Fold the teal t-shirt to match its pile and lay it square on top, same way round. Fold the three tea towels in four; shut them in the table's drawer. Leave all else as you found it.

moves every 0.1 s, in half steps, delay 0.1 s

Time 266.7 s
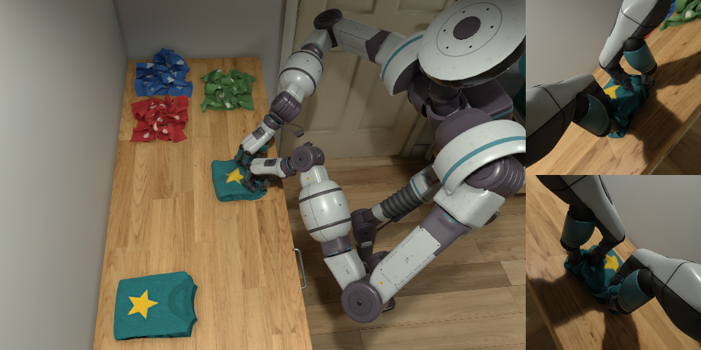C552 R497798497482598496420483442009t522539654i530570654m506567655e573735620 L506798473481598496596518478004t522459655i530435656m506434655e584790369

Rm500499499 L496508499t500487496i500508497m500503498
Rt501516496i499493498m501496497 Lt502473491i499516494m501506496
Rt502528491i499485494m501492495 Lt504461485i498523490m501509494
Rt504536486i499480491m501488494 Lt504459483i498525489m501509495
hold
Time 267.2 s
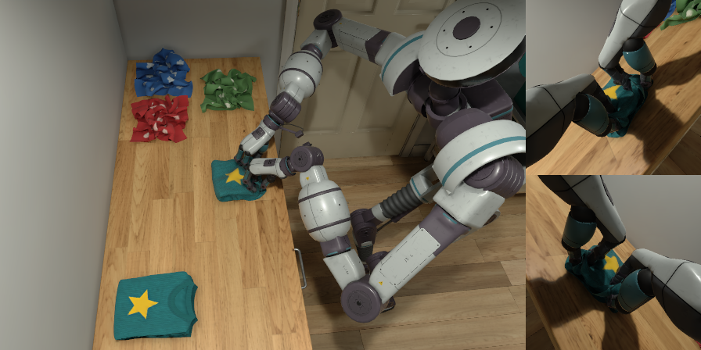C552 R497798496481598496421482442004t522542653i530568654m506565654e573736620 L505798473481598496596518478000t522457654i530438655m506440653e584790369

Ri499480491m501488494 L498506499
Rt504534486
Rm501487494
L497504500
R496498502 L496498499
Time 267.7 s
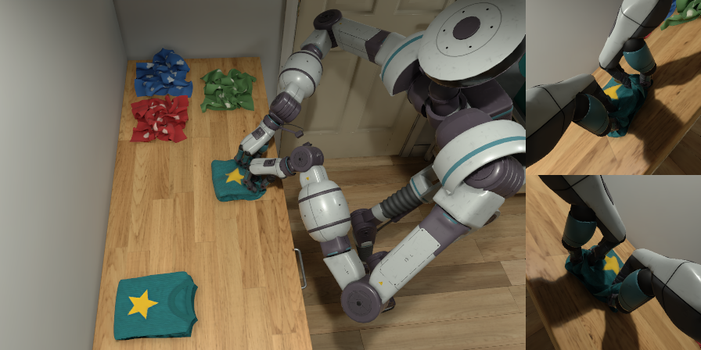C552 R497798496481598496421482442002t521543653i525567653m507565654e573736620 L505798473481598496596518478000t522457654i531437655m507440652e584790369

R494490501i504480492 L496490499
R494484501t505535485 L496484499
R496482499i503479491 L496480499
R497480500m500487493 L496480499
R496480499 L494478501t504461483
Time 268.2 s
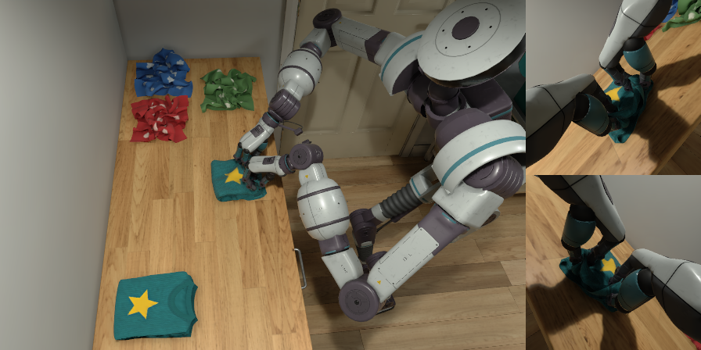C552 R496794496481598496421482442001t523543653i535564653m507564655e573735620 L504795473481598496596518479000t522456654i531437655m507440652e583789370

R488476498t503536485i492484492m500486493 L490476500
R484472497i492486493 L486472499
R483470496i495484492 L483472496
R484472497i500482491 L483472496e478484502
R484472497i497482492m498486493 L484472495e477482500
